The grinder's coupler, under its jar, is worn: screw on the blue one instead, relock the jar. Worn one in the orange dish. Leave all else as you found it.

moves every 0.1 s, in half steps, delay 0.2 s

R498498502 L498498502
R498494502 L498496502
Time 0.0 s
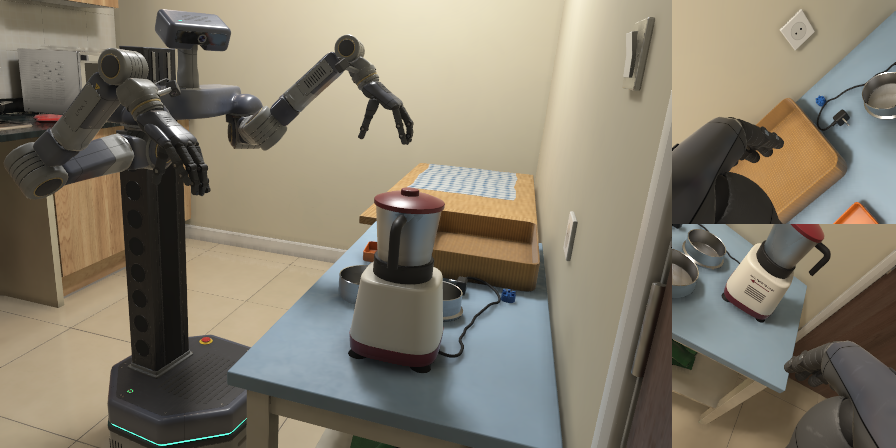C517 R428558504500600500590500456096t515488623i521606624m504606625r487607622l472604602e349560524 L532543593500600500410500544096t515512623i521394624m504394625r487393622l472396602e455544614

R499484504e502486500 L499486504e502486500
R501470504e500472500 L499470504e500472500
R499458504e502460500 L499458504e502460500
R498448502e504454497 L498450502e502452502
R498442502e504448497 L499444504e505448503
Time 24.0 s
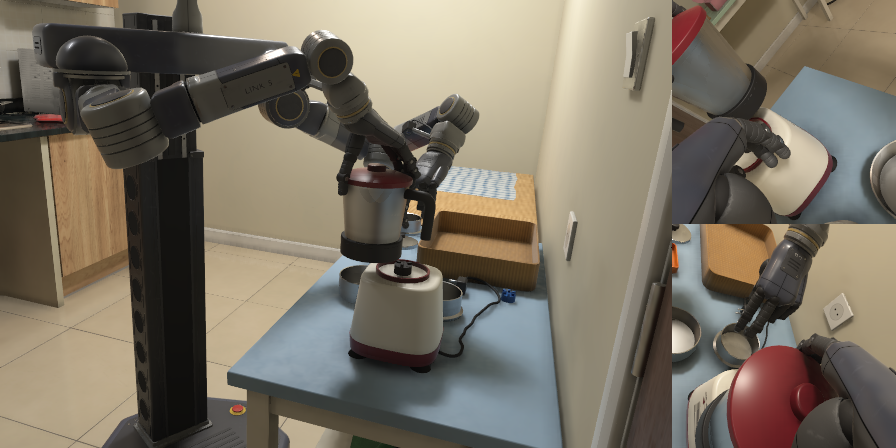C517 R512549474500600500582500558096t516490622i522620614m504618618r488616616l472613596e424525436 L543574515500600501569500573072t515497624i524410625m506410625r490460566l478461560e535553595

R400508472 L478498418498530498500e526478413
R404520471 L478500418500530498500e521476407
R421540477t498541501i497477507r502489504 L476504417500530500500e513478405
R440558484 L476510419498528500500e505482408
R460570490 L481510434498522500500
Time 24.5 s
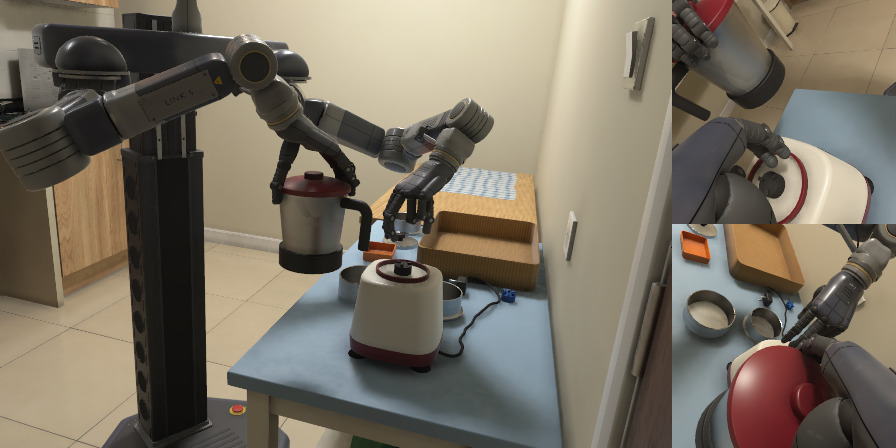C517 R487555467500600500582500558096t516490622i522620614m504617618r488616616l472613596e400533429 L538575492500600501587500550072t515497624i524410625m506410625r490460566l478461560e541547571

R473576494m501483503r502491503e457548507 L486508454500516500500
R477578496e459548511 L492504477
R475578496e462550514
R475578496e464550518 L499498504498500498500
R477574496e467546520
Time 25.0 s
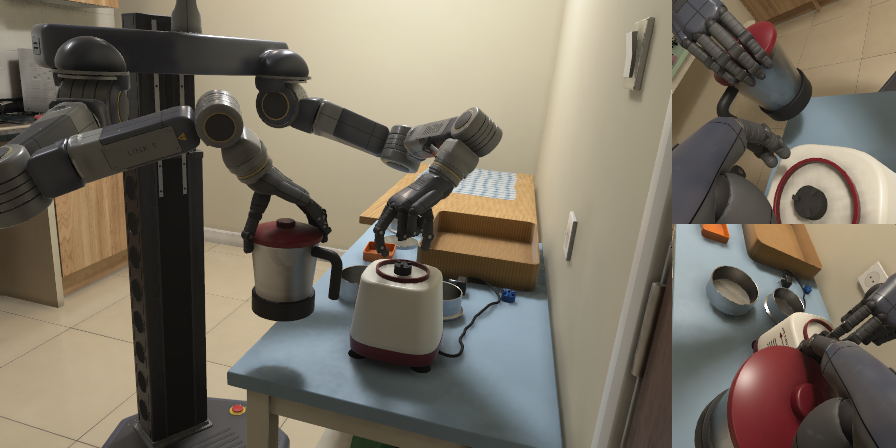C517 R479576464500600500582500558096t516490622i521620614m504617618r488616616l472613596e388547431 L535577481500600501592500538072t515497624i524410625m506410625r490460566l478461560e541544558

R481562497e472536517
R486546498e480526513
R492522499t497541501e491514508
Re500504502
hold
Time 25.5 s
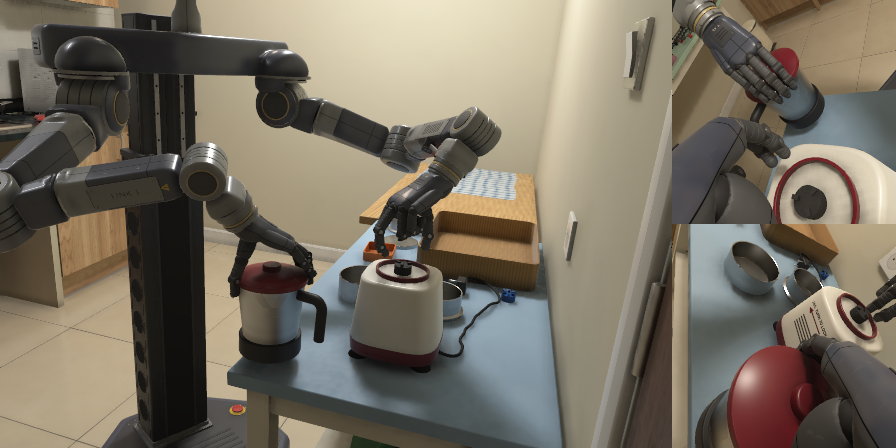C517 R475592463500600500582500558096t516490622i521620614m504617618r488616616l472613596e381556436 L535577481500600500592500538072t515497624i524410625m506410625r490460566l478461560e541544559

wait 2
R498496500
L498506500500508500500t500492500i500508500m500508500
L498518500500524500500t500488500i500512500m500512500
L498528502500534500500t500488500i500511500m500512500
L498530502500538500500t500489500i500512500m500512500
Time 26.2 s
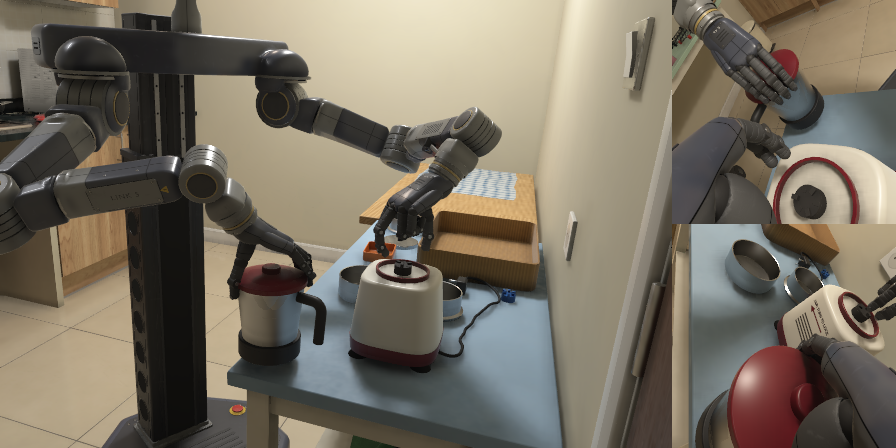C517 R475592463499600500582501558096t515490622i521620614m504617618r488616616l472613596e381556436 L535578481500600500594500534064t515493624i524414626m506414625r490460566l478461560e541544556

L498528502500538500500t500490500i500512500m500512500
L498522502500536500500t500491500i500513500m501512500
L498512502500526500500t500490500i500506500m501505500
Rt496541501i498478507r503490503 L496504501500512498500t500501500i500501500
L496500503500496498500t501483495i498509497m499508496r500500498l501500498
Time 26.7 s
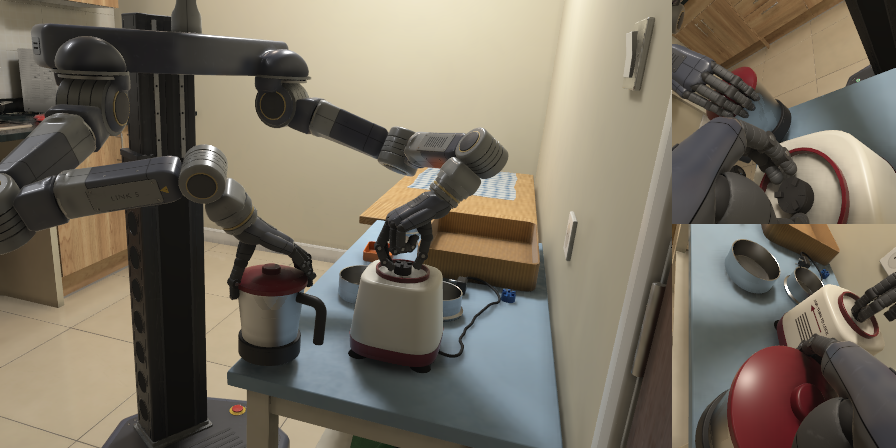C517 R475592463499600500582501558096t515490622i521620614m504617618r488616616l472613596e381556436 L535585481499600500600501500029t515477625i524433626m506433626r490460566l478461560e539544548

L498500502500484500500t504464485i497519493m499518492r500500497l501500497e504500513
L498498502500470500500t506453476i497524490m499522489
L498496500500458500500i497524490r500500497l501500497
L498496502500446500500t507454476i496525490m498523489r500500497
R498496502500500498500 L496494503500436498500t508458480i494521492m496522491l501500497
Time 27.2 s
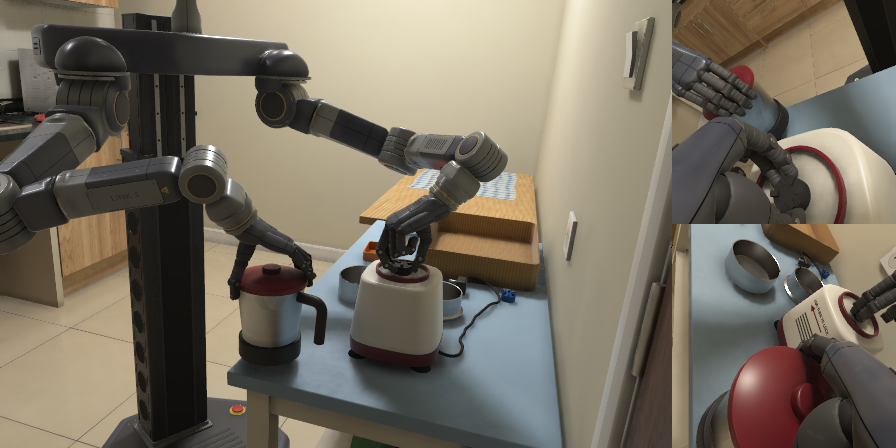C517 R475592463499600500582501558096t514490622i522620614m504617618r488616616l472613596e381556436 L535586481500600500599500514022t514473624i525437624m508435624r490460563l479461557e540546553

R498496502 L498494500500436498500t510465485i493515495m497518493r500500497e501520557
Rt499541501r502489504 L498494500498446498500t513473490i493511497m500513495l500500498
L498494498498462498500t514480494i497510497m501510496r500499497l500500498
L498494500500482498500t513487497i498507498m500507498l500499498
Lt509490498i498506498m500504498r500499498
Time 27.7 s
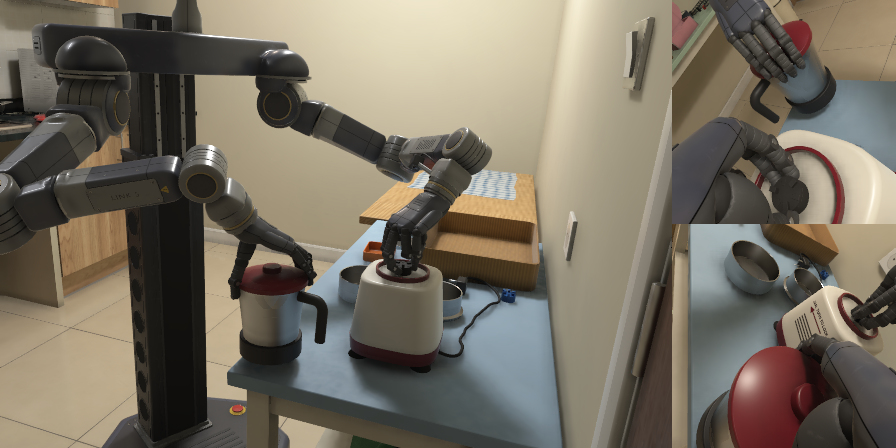C517 R475592463500600500582500558096t514490622i522620614m504617618r488616616l472613596e381556436 L535586481499600500579501561022t510473623i525437625m506436625r490460559l479461554e539552567

Lt505493498i498506498m500502499l500499499
Lt501494499i498505499m500500499r499499499l500499499
Rt500540501i497479507 L495496505500488500500t501490498i498508498m500502499r499498499
L497496505500468500500t502481495i498512496m500506497r499499500l500499500
L497496505502448500500t504471490i498516494m500512495r500499500
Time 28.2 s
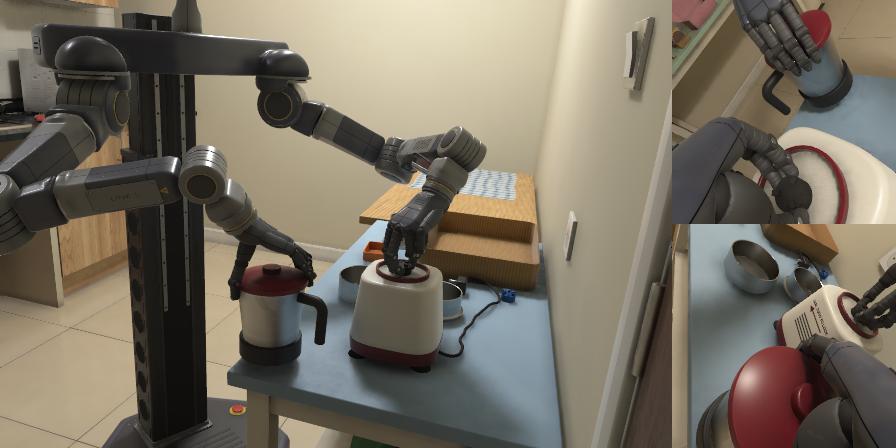C517 R475592463500600500582500558096t514490622i522620614m504617618r488616616l472613596e381556436 L536586481500600500575500566025t516475624i524435626m506437625r490459557l479459551e539553568

L497496505502428500500e492514548
L496496503500412498500i498517495m500513495r500499499
L494496503500404498500m500512495
L494496503500402500500t505475492i497515495m500511496l500500499e479538510
L494496503502400500500t505479494i497513496m500509497
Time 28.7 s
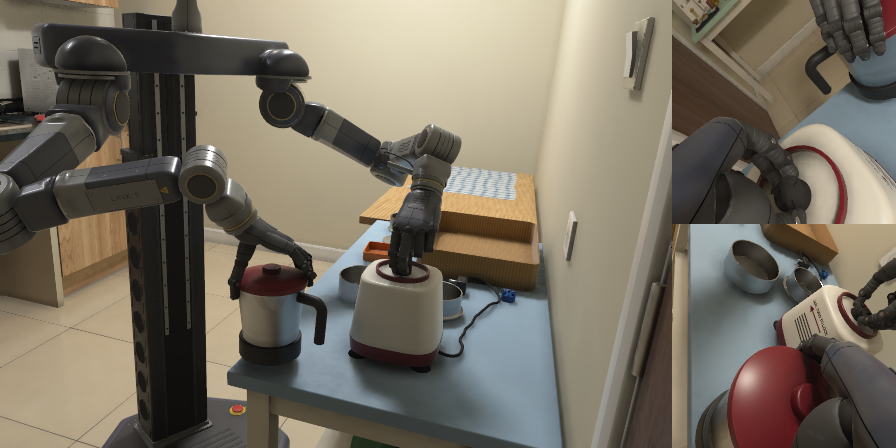C517 R475592463500600500582500558096t515490622i522620614m504617618r488616616l472613596e381556436 L536586481500600500522500598022t515474624i525436625m506437625r490457556l478459552e536558580

L494496503502398500500t505486497i497510497m500507498
L492496503502396500500t505489498i498508498m500505498
L492496501502394500500t504492498i499507498m500504498
Rm501482504r502490503 L494498501502394500500t504493499i499506499m500503499e503488406
L494498501502400498500t503494499r500500501l501500501
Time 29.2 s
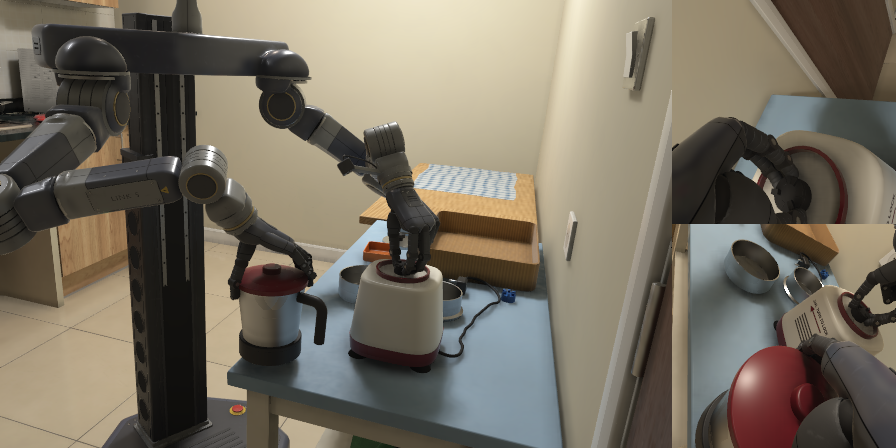C517 R475592463500600500582500558096t515490622i521620614m504617618r488616616l472613596e381557436 L536586481499600499433500574024t515474625i524435626m506436625r490457556l478459551e533565570

L492496501504418497500t504490498i499508498m500505499e491488412
L492498499504432499500m500505498e494482428
L491498497502438502500t503491498r500500499e527424443
Rr503489504 L492498499502432502500t503492498i498507498m500505498r500500499e545358440
L494498501502420500500i498508498e529342432
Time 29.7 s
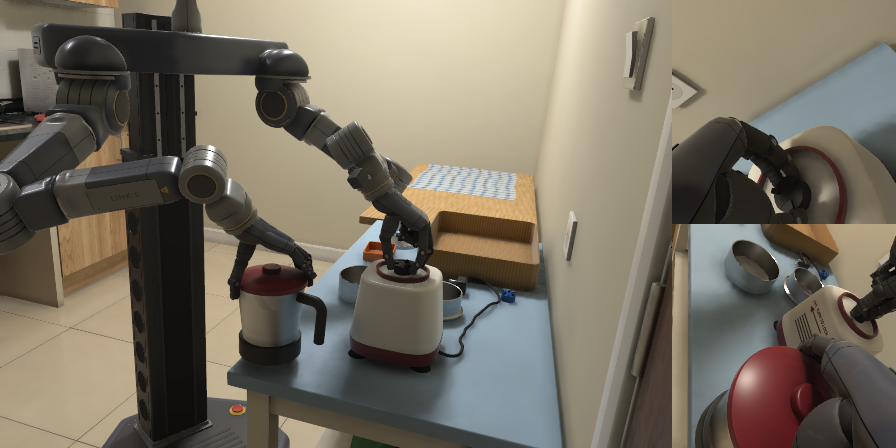C517 R475592463500600500582500558096t515490622i521620614m504617618r487615616l472613596e381557436 L536586481500600499400500504024t515474625i524435626m506435626r490457557l478459552e535556551

L496498501502408500500t504490497i498509497m500507497e502362429
Rr502491503 L496496501502400502500t503486497i498511497m500509497e482392428
Re502496498 L496496501502402502500t503483495i498512496m499510496e471420436
L496496499500418502500t503477493i498515495m499512495e471446448
L496494499500442500500t503478493l500500499e478468465
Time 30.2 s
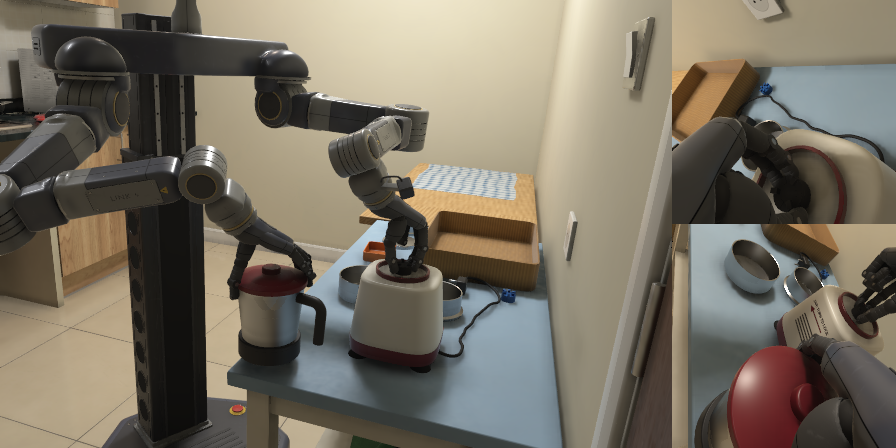C517 R475592463500600500582500558096t515490622i521620614m504617618r488616616l472613596e381557436 L536586481500600500428500430024t516474624i524435626m507436625r490457556l479459551e536524534

L496494499500472500500t503479494m500511496
hold
hold
Lt503482495i497513496m500510496
Lt502490498i498507498m500506498
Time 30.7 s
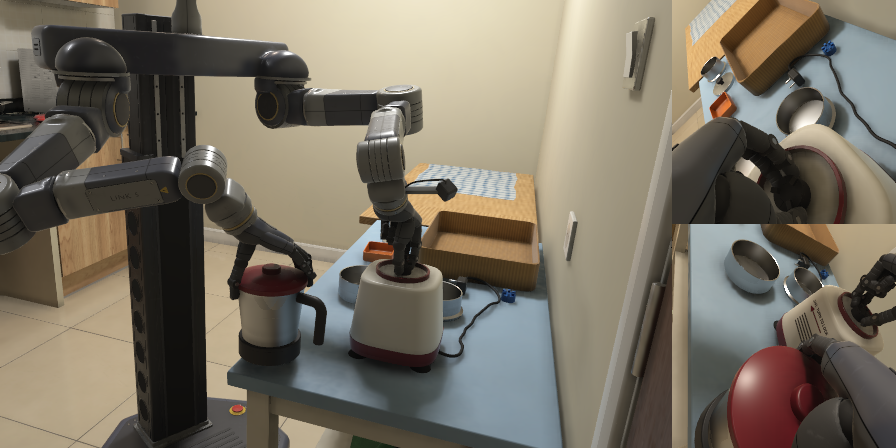C517 R475592463500600500582500558096t515490622i521620614m504617618r487616616l472613596e381556435 L536586481501600500457500410023t516473624i525435626m506436625r490457556l478459551e533520530

L496496499500506502500t500499500i500501500m500501500e498492498
Rt497540501r503491503 L496496499500512502500t500501500i500499500m500499500e495476497
L498496500500518500500t500502500i500498500m500498500e495470497
L498496500500528500500t500504499i500497499m500497499e496464503
L498496500500540500500t500507499i500493499m500493499r500501502l500501501e495452505
L498498502500554500500t500506500i499491499m500490499r500503503l501503503e496448511
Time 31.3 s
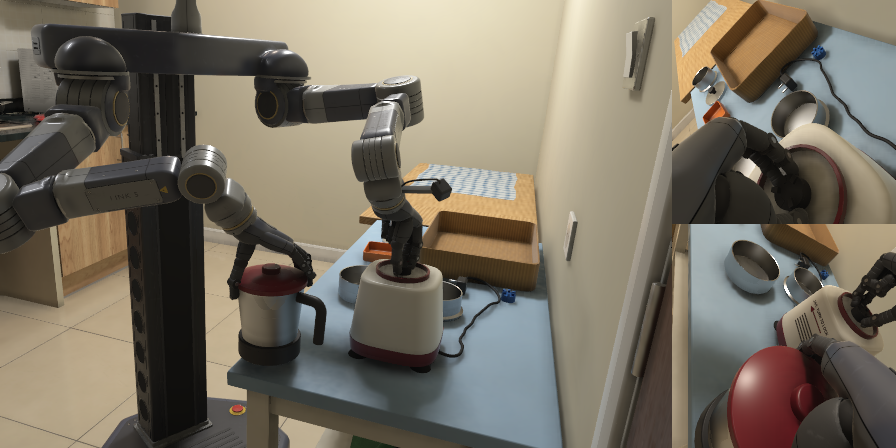C517 R475592463500600500582500558096t515490622i521620614m504617618r488616616l472613596e381556436 L535585481500600500445500417030t516476624i525431626m506432626r490457556l478459551e533514531

L501498504500570500500m500491500r500502506l501502505
L501498504500582500500i499498500m500497500r500501504
L500498502500592500500r500500503
L498498502500598500500i500502500m500502500r500500502l500499503
L498498502500602500500r500500502e520470574
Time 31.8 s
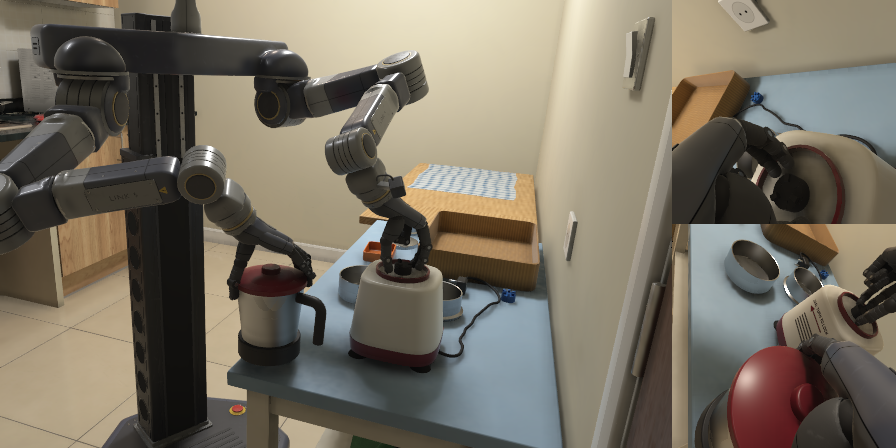C517 R475592463500600500582500558096t515490622i521620614m504617618r488616616l472613596e381556436 L535585481500600500404500471044t516482624i524424625m506423625r490459562l479461556e535504540

L499500504500602500500r500500502l500500503e527492591
L499500504500600500500r500500502e539536613
L498498502498596502500r500500502e531550612
L500498502498590502500e519544602
L500498502498586500500r500500501e508536586
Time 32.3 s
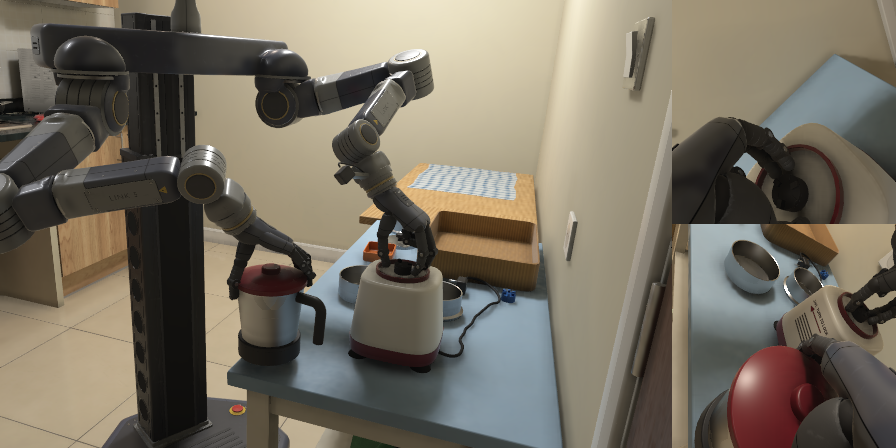C517 R475592463500600500582500558096t515490622i521620614m504617618r488616616l472613596e381556436 L535585481500600501420499560043t516482624i524425625m506424625r490460565l478461559e543506565

L500498500498576500500
L500498500498566500500
L500498500500560500500
L500500502500560500500
L500498500498562500500
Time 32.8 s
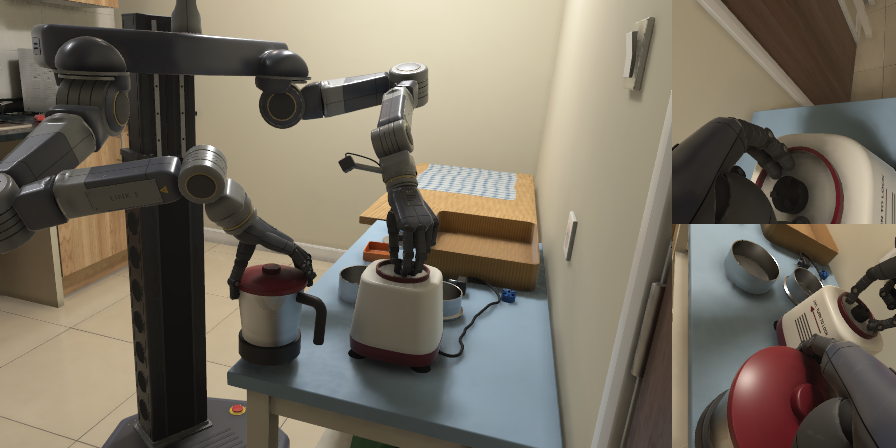C517 R475592463500600500582500558096t515490622i521620614m504617618r488616616l472613596e381556436 L535585481500600501477499597043t516482624i524425625m506425625r490460566l478461559e543510581

L500498500498562500500e505552507
L498498502500568500500
L498498500500578500500
L496500501500588500500e504558453
L496500503500596498500
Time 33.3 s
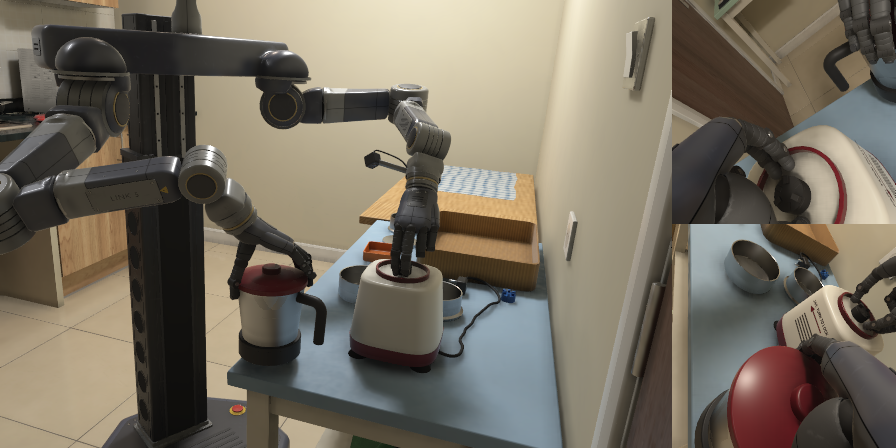C517 R475592463500600500582500558096t515490622i521620614m504617618r488616616l472613596e381556435 L536585481500600500538500592043t516482624i524425625m506425625r490460566l478461559e544526581

Rt496540501 L498498502500600498500e499522411
L498498500500602500500
L496498501500600500500e488494389
L496498503500588498500
L498498502500570498500
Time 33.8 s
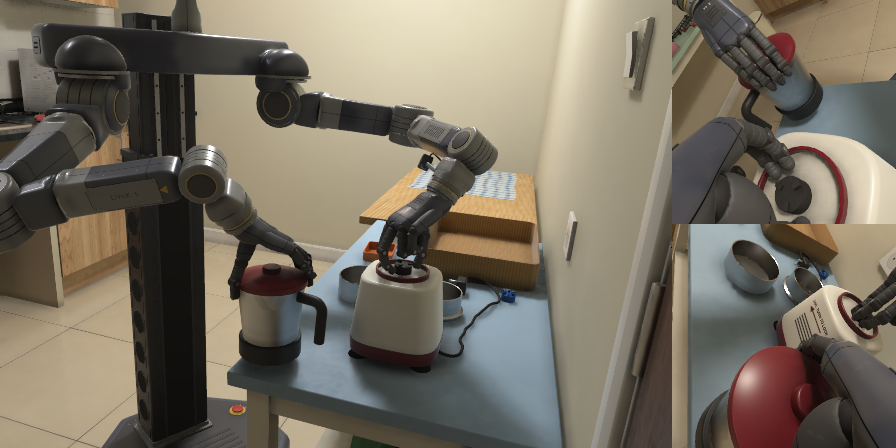C517 R475592463500600500582500558096t514490622i521620614m504617618r488616616l472613596e381556436 L535585481499600500597501525043t516482624i524425625m506425625r490460566l478461559e544531558

L498498502500540500500
hold
hold
hold
L498500502500496498500t499495500i500504500m500505500
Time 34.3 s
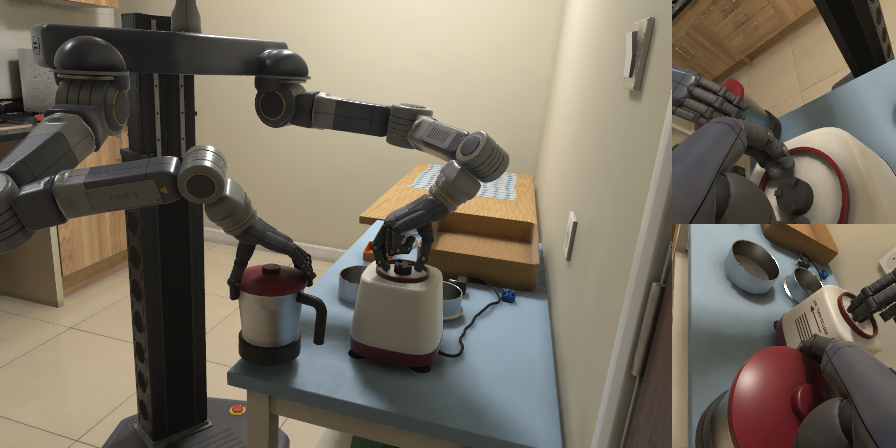C517 R475592463500600500582500558096t514490622i521620614m504617618r488616616l472613596e381556436 L535585481499600500600501492043t516482624i524425625m506425625r490460566l478461559e541530548

L501500504500492498500t499488500i500511500m500512500
L501500504500488500500t500487498i499506499m500506499r500500499
L499500504500484500500t500499500i500502500m500502500r500500501e504500512
L498498502500474500500t501497499i500501500m500502499
L498498502500462500500t503477493i499512497m499512496r500500499l501500499
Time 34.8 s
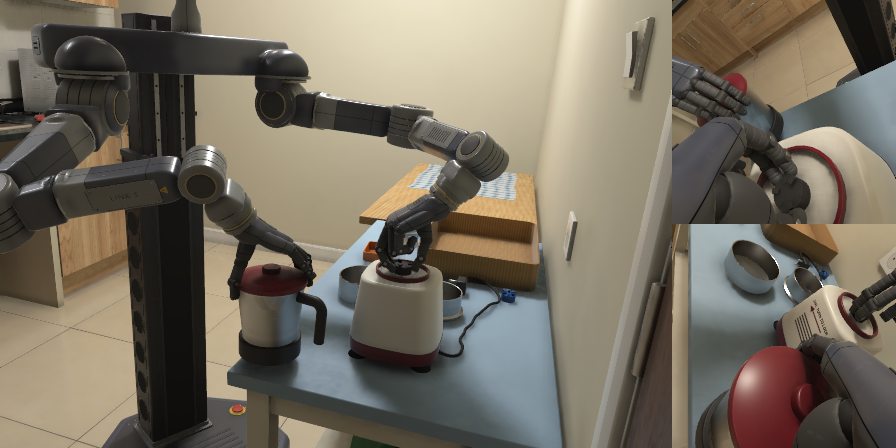C517 R475592463500600500582500558096t514490622i521620614m504617618r488616616l472613596e381556436 L536586481500600500600500501028t514475624i523432625m506432625r490460566l478461559e542530551

L496498503500444500500t505459482i497522493m499521491r500500497l501500497e511502557
Rt498540502r502490504 L498498502500428500500t507452473i497525490m499525488
L498496502500412500500m499522489r500500497l501500497e509500588
L498496502500400498500t507453474m500523489r500500497l501500498
Rt499540501r502493502 L496496501500398498500t506458478i494520492m502520490r500500497l500500498e500474583
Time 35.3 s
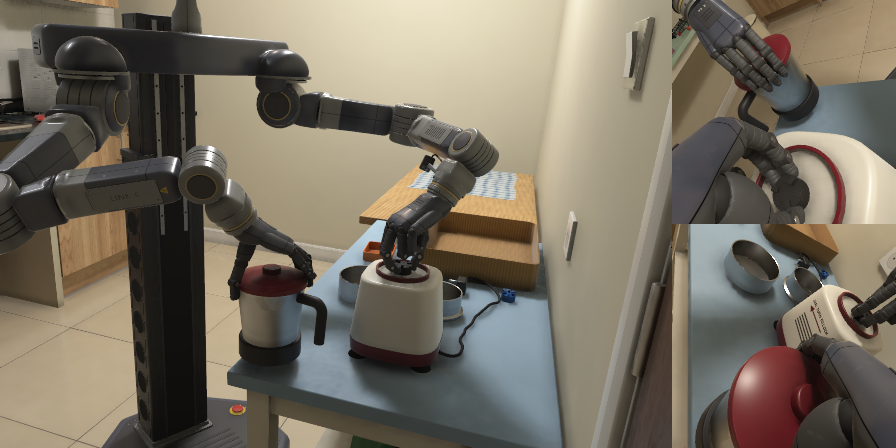C517 R475592463500600500582500558096t514489622i521619614m504617618r488616616l472613596e381556436 L536586481500600501583500556020t514471623i526436624m503436624r490460563l479461556e545531568

Ri497480506r502495502e504498499 L496494501500400498500t506465484i494517494m504516493r500500497l500500498e498438561
L496494501500414500500t505471489i494514496m502513495r500500497l500500498e496420537
Rr502492503 L496496501500430500500t504479493i496511497m502510496l500499498
L496496501500438500500t502483495i496510497m501508497r500499497l500499498
L496498501502440500500t502487496i497508498m502507497e496452487
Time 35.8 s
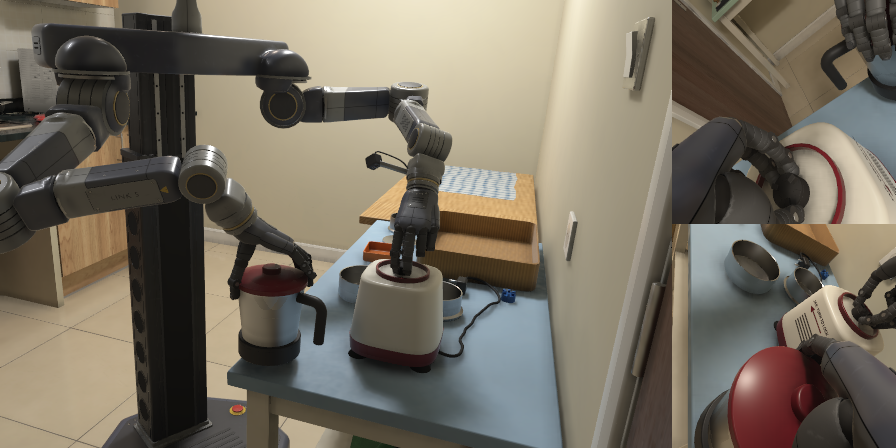C517 R475592463500600500582500558096t514490621i521619614m504617618r488616616l472613596e381556436 L536586482500600500514500599022t515471624i525434625m505435625r491460559l479460553e544516583

Ri497480507m501482503r502493502 L496498501502440500500t501487497l500499499e499484484
L498498500500440500500t502484495i497510497m502508497r499499499
L498498500500438500500t502479493i496513496m501511495
Rr502489504 L498498500502428500500t503476492i496514496m501512495r499498499l500499500
L498498498502418500500t503474490i496516495m501514494
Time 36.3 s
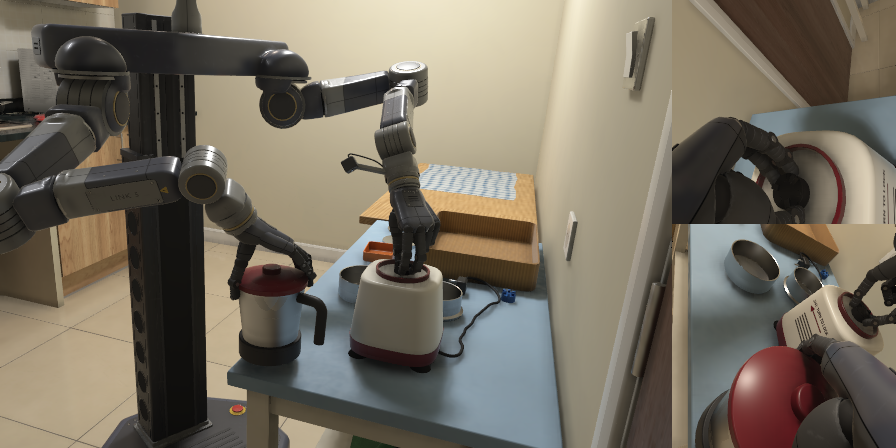C517 R475592463500600500582500558096t514490622i521620614m504617618r487616616l472613596e381556436 L536586482500600500459500591022t514471624i525434625m505435625r490459556l478459551e543509579

L498498500500408500500t503473490e503510418
Rr503491503 L500498500500400500500
L500498500502396500500t503474490m500513494e488514391
L500496500502394502500t503475491i496514496m500512495
L500496500502392502500t503477492i496513496m501511496e475524401
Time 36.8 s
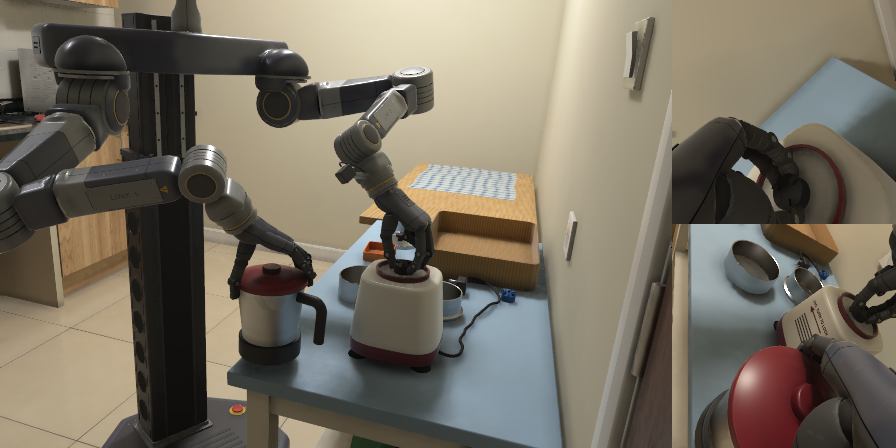C517 R475592463500600500582500558096t515490622i521620614m504617618r487616616l472613596e381556436 L535586481500600499404500529022t514471624i525434625m505435625r490457556l478458551e543512558

L500498502502392502500t503479493i496512496m501510496e471514412
L501498504502394500500t503480493i497511496e462486415
L501498504502394500500t503481494i497510497m501508497e454464420
L498498502502402502500e455462435
L500496502500418502500t503477492i497512496m501509496e468484455
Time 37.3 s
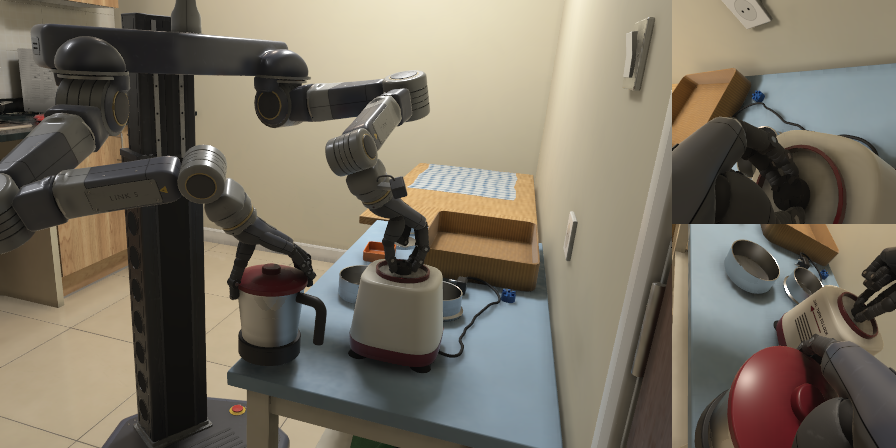C517 R475592463500600500582500558096t515490622i521620614m504617618r487616616l472613596e381556436 L536586481501600500423501436022t514472624i525435625m505436625r490457556l478458551e535511534

L501496504500444502500t503476492i497513496m501510496e482498475
L501496504500474502500
Lt504474491i496514496m501511495
hold
Lt504475491
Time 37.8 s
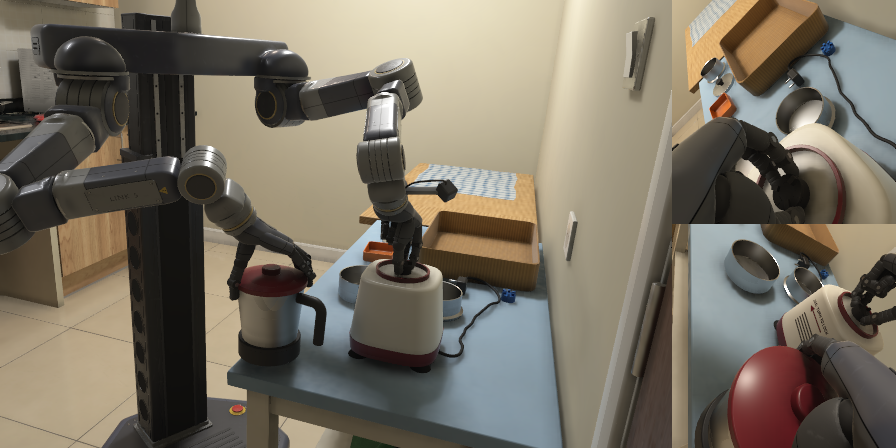C517 R475592463500600500582500558096t515490622i521620614m504617618r487616616l472613596e381556436 L536586481500600501456501410022t514472624i525435625m505436625r490457556l478458551e530509528

L499496504498502500500t502487497i498507498m501506498
L499496504498506500500t500499500i501500500m500500501
L501496504500510500500t500501500i501499500m500498500
L500498502500518500500t500502500i500498500m500496500
L498498502500528500500t500502499i500497499m500496499
L498498502500540502500t500507500i500492500m500492500r500501502l500501501
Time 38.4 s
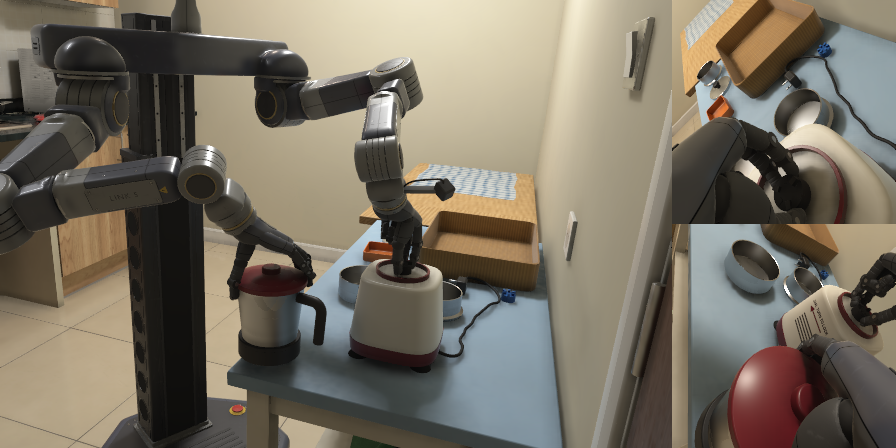C517 R475592463500600500582500558096t515490622i521620614m504617618r487616616l472613596e381556436 L536585481501600500451500413027t514475624i525433625m505434625r490457556l478458551e530508529

L498500502500556502500t500508500i499493500m501492500r501503503l500500503e505476519
L498500502500570500500t501505500r500502506l500501504
L498498502500584500500m501498500r500501504l501503504
L501498504498594500500l501502505e517464554
L499498504498598500500r500500502e523472567
